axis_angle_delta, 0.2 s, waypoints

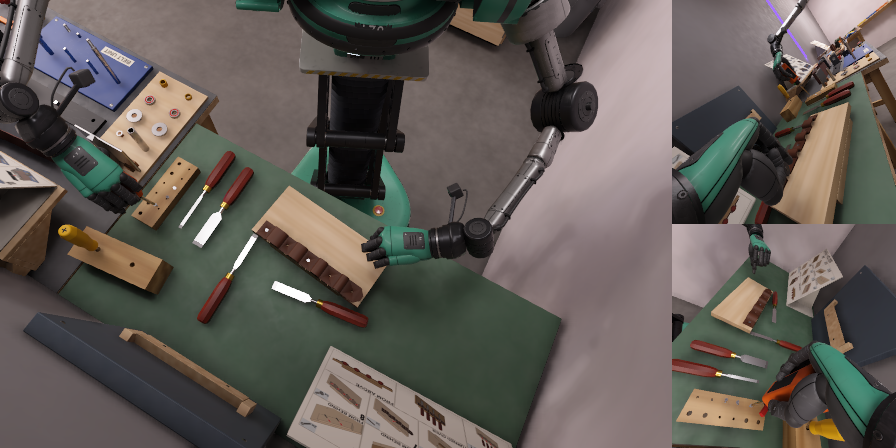R 356 -447 1018, -12 4 -99, 65 75 -5, 30, tips 16 17 124, 21 58 124, 3 66 124, -12 62 121, -28 84 110. L 430 33 929, 3 -50 -87, -5 87 -50, 0, tips 21 -44 81, 18 -48 125, 6 -44 74, -10 -40 66, -22 -39 60. Base. Camera 663 -55 1732, -33 2 -94, -5 100 4

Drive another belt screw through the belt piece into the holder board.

right position: 2.0 0.2 -1.1; rotation: -0.11 0.99 -0.02 6.6; gripper: 1.5; thumb: 0.0 3.8 -1.3; index: -0.1 -1.0 -0.4; middle: 0.2 -2.1 -1.1; ring: 0.1 -0.6 -0.2
left position: 0.1 0.0 0.0; rotation: -0.33 0.93 -0.14 0.1; thumb: 0.0 0.0 0.0; index: -0.1 0.0 0.0; ring: 0.0 0.0 0.0; little: 0.0 0.0 0.0
base: 0.0 0.0 0.0
